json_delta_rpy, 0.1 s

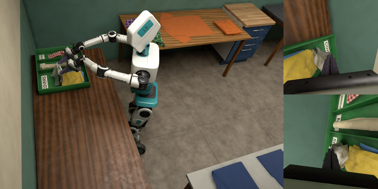R 802 -120 174, 72 33 -61, -56 -24 -79, 2. L 749 3 175, 79 14 -60, 56 24 79, 3. Base. Camera 142 1422 1606, -6 -67 -74, -99 -5 12

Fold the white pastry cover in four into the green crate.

{"right": {"position": {"x": -8.9, "y": -3.8, "z": -2.6}, "rotation": {"roll": -0.5, "pitch": 1.5, "yaw": 0.2}, "grip": 0.00}, "left": {"position": {"x": -9.2, "y": -3.9, "z": -2.4}, "rotation": {"roll": -0.5, "pitch": 1.5, "yaw": 0.0}, "grip": 0.00}}
